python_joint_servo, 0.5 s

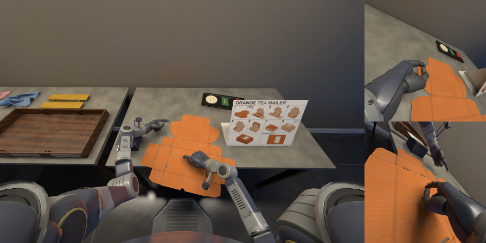R joints -31 -20 17 98 49 -41 -58, 363 -63 805, 17 19 -97, 65 72 26, 0, tips 33 78 94, 29 110 121, 5 40 64, -9 37 59, -22 37 54. L joints 7 26 13 51 62 -70 -13, 566 109 870, -12 -91 -40, -98 5 17, 0, tips 33 -78 95, 29 -110 121, 5 -40 64, -10 -38 59, -22 -38 54. Torso joints 670. Base. Head 0 52. Camera 108 0 1525, 62 0 -78, 0 -100 0
right.servo_j([-0.542, -0.347, 0.301, 1.708, 0.850, -0.712, -1.008])
right.gripper.move(0.000)
right.move_thumb(0.033, 0.078, 0.094)
right.move_index(0.029, 0.110, 0.121)
right.move_middle(0.005, 0.040, 0.064)
right.move_ring(-0.009, 0.037, 0.059)
right.move_little(-0.022, 0.037, 0.054)
left.servo_j([0.123, 0.451, 0.219, 0.890, 1.085, -1.217, -0.222])
left.gripper.move(0.000)
left.move_thumb(0.033, -0.078, 0.095)
left.move_index(0.029, -0.110, 0.121)
left.move_middle(0.005, -0.040, 0.064)
left.move_ring(-0.010, -0.038, 0.059)
left.move_little(-0.022, -0.038, 0.054)
torso.move(0.670)
base.move(0.000, 0.000, 0.000)
head.move(0.000, 0.899)

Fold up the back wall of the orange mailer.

right.servo_j([-0.554, -0.322, 0.305, 1.606, 0.912, -0.657, -1.094])
right.move_thumb(0.033, 0.078, 0.095)
right.move_index(0.028, 0.110, 0.121)
right.move_ring(-0.010, 0.037, 0.059)
right.move_little(-0.021, 0.037, 0.054)
left.servo_j([0.125, 0.458, 0.219, 0.878, 1.085, -1.216, -0.225])
left.move_middle(0.005, -0.041, 0.064)
left.move_ring(-0.010, -0.038, 0.058)
left.move_little(-0.022, -0.038, 0.055)
